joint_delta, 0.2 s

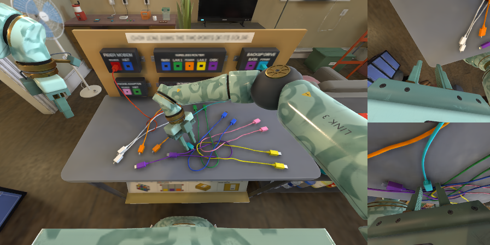R joints 97 -4 -113 73 -110 116 -14, 409 -23 23, -33 -38 -86, 75 -67 0, 34. L joints 114 64 -99 103 -131 133 -48, 439 379 184, -16 13 -98, -61 -80 0, 34. Torso joints 309. Base. Head 0 51. Camera 154 0 479, 63 0 -78, 0 -100 0

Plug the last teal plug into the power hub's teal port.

R493498498495498496501500 B500500500 E500500
